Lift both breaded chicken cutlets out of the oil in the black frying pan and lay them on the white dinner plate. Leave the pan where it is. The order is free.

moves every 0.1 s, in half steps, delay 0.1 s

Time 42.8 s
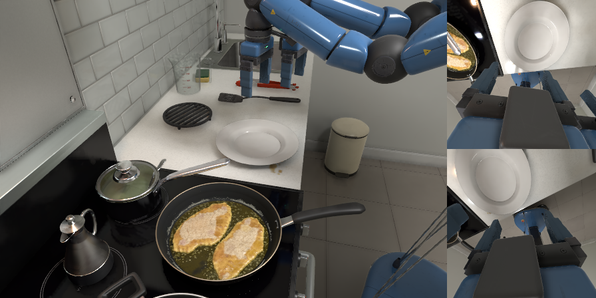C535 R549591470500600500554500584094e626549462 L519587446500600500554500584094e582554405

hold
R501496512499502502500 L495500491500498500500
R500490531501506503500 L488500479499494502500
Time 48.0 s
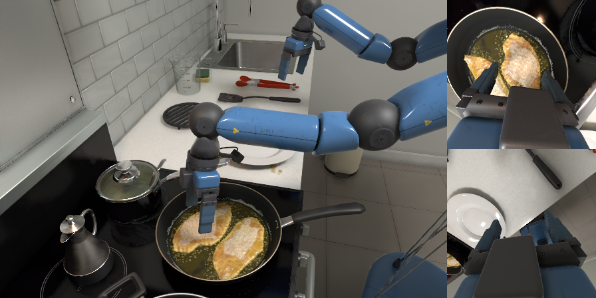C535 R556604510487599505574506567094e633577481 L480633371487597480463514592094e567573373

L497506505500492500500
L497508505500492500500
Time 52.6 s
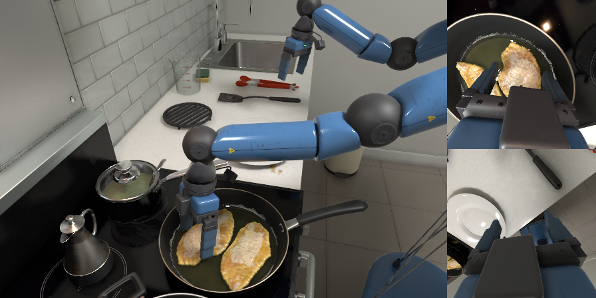C535 R556604510487599505574506567094e633577481 L479640359489597477446514583094e564568368

L499508497516496503500
L502512496520498501500
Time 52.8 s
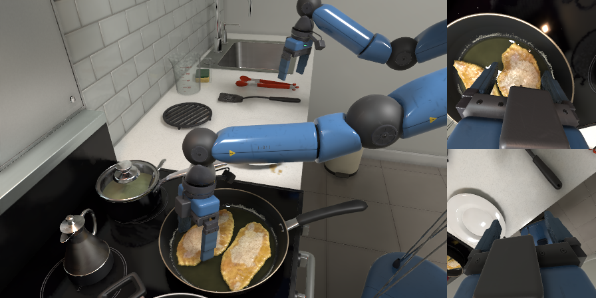C535 R556604510487599505574506567094e633577481 L479640359488598482444508583094e565569366

L504512497521500499500
L503506499513500500500
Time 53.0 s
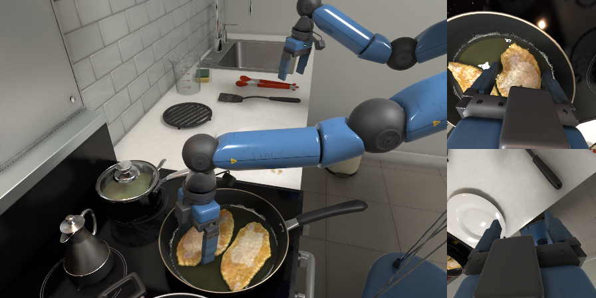C535 R556604510487599505574506567094e633577481 L479642358488599492444500583094e565569364

hold
hold
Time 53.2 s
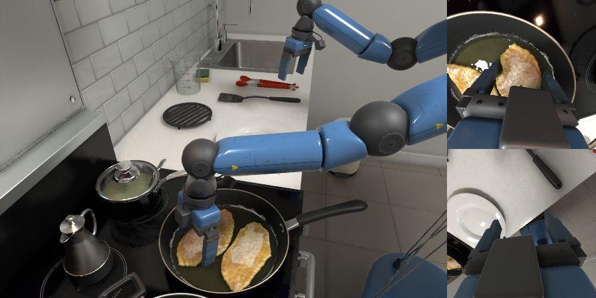C535 R556604510487599505574506567094e633577481 L479642358488599492444500583094e565570364

L500502500
hold
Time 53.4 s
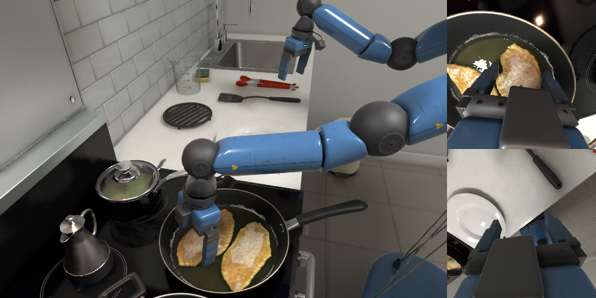C535 R556604510487599505574506567094e633577481 L479642358488599492444500583094e565569364

hold
hold
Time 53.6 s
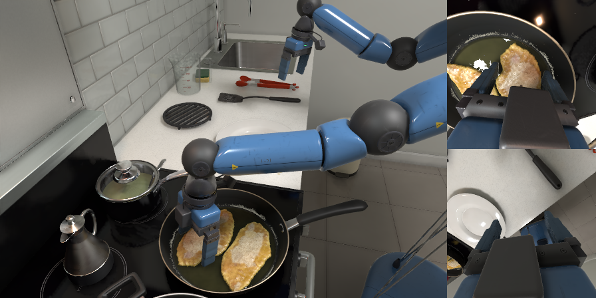C535 R556604510487599505574506567094e633577481 L479642358488599492444500583094e565569364

L500502500500500500460
L500502500500500500460
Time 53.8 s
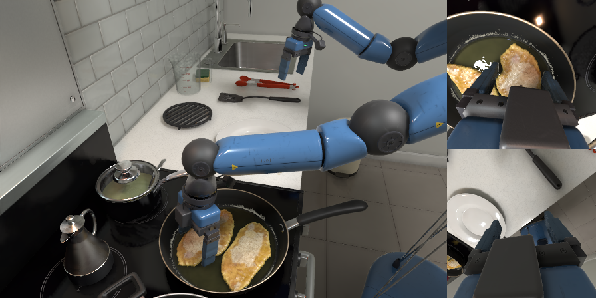C535 R556604510487599505574506567094e633577481 L479642358488599492444500583094e565569364

L500502500500500500460
hold
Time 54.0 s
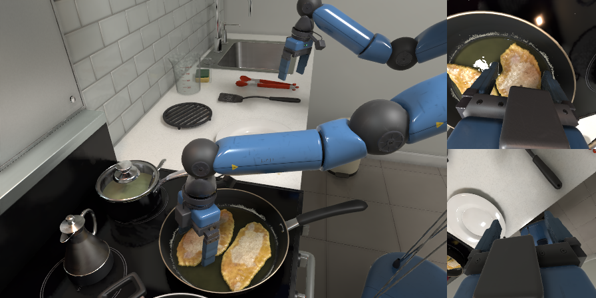C535 R556604510487599505574506567094e633577481 L479642358488599492444500583094e565569364

hold
hold
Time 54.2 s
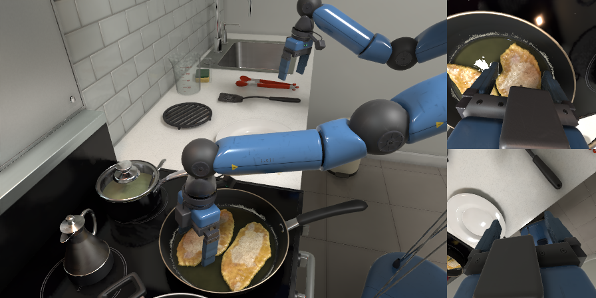C535 R556604510487599505574506567094e633577481 L479642358488599492444500583094e565569364

hold
L500502500500500500460
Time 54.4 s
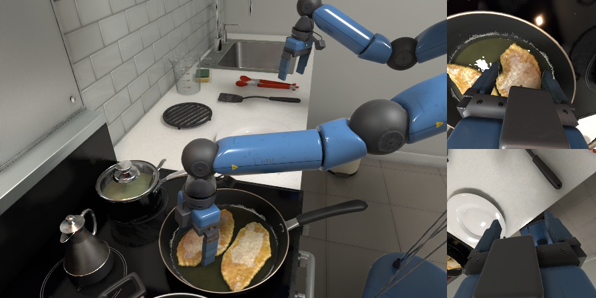C535 R556604510487599505574506567094e633577481 L479642358488599492444500583078e565569364

L500502500500500500490
L501502498500500500490
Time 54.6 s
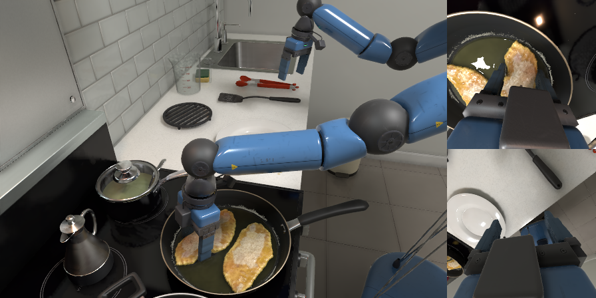C535 R556604510487599505574506567094e633577481 L479642358488599492444500583055e565569364

L501502498500500500490
L500502500500500500490
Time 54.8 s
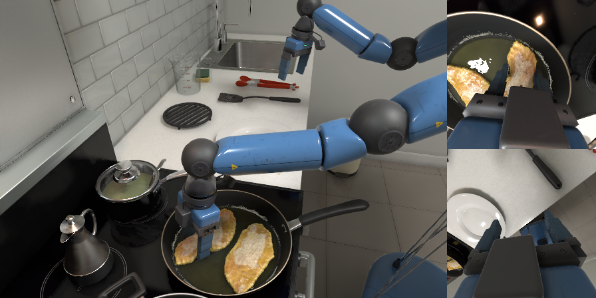C535 R556604510487599505574506567094e633577481 L479642358488599492444500583060e565569364

L500502500500500500490
L501502498500500500490
